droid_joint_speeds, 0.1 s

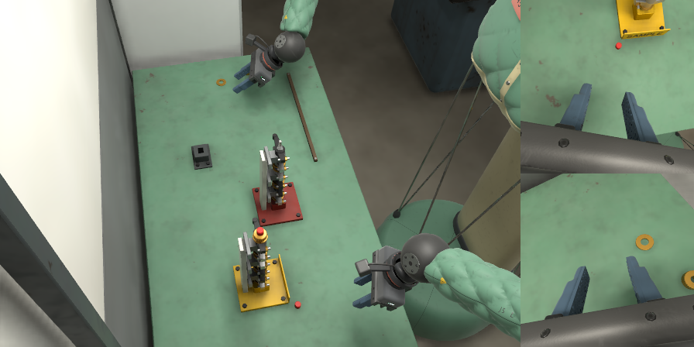R joints 69 65 -113 115 5 -58 -74, 691 -409 832, 70 -17 -70, -24 -97 0, 48. L joints 99 74 -134 132 43 -46 -123, 564 348 940, 39 -15 -91, -35 -94 0, 40. Torso joints 821. Base. Camera 856 728 1981, -12 -56 -82, -98 20 0

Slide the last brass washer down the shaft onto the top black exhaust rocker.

[0.00, 0.04, -0.04, -0.47, -0.02, 0.51, -0.02, 0.56, -0.01, 0.00, 0.00, 0.00, -0.01, 0.00, 0.01, 0.64, 0.003, 0.000, 0.000, 0.00]
